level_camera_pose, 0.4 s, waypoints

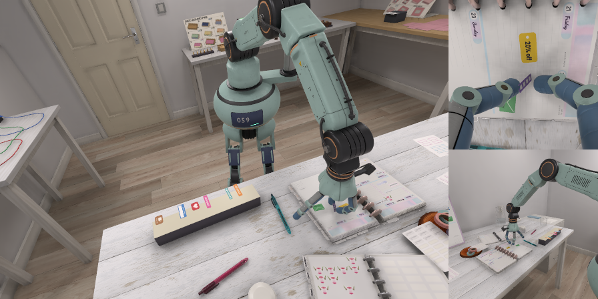R 237 560 396, 8 99 9, -25 11 -96, 81, tips 0 -12 147, 17 11 147, -98 56 127. Base. Camera 1353, -9 62 78, 99 14 0
R559640349508599509475511404081t500500500i500500500m500500500 B500500500

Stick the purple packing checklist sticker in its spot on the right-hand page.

R558636352501600501474501403081i501499500m501500501
